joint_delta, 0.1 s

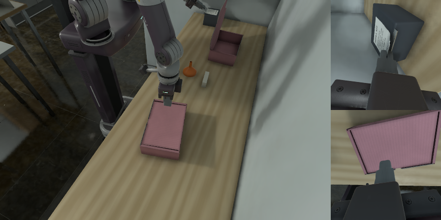R joints 25 22 31 100 0 27 -29, 389 -342 173, 0 0 -100, 7 -100 0, 0. L joints 71 65 26 66 -76 -53 -72, 400 634 96, 86 14 -49, -50 5 -87, 0. Torso joints 766. Base. Camera 492 -773 714, -15 58 -80, 97 26 0

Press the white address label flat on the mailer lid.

R500500500500500501500500 L500498500501499500500499 B500500500
